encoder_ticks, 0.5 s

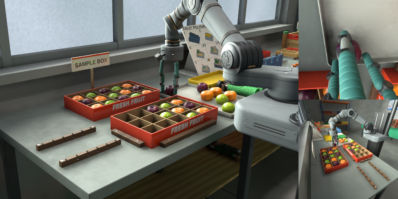R joints -23 44 50 72 -18 68 7, 631 -98 38, -1 1 -100, -73 -69 0, 59. Torso joints 694. Base. Camera -337 1021 497, 66 -67 -33, -71 -71 1
1786,2545,2616,2873,1839,2823,2130,59,694,0,0,2048

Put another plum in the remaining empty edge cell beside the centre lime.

1786,2544,2615,2872,1838,2826,2129,43,694,0,0,2048
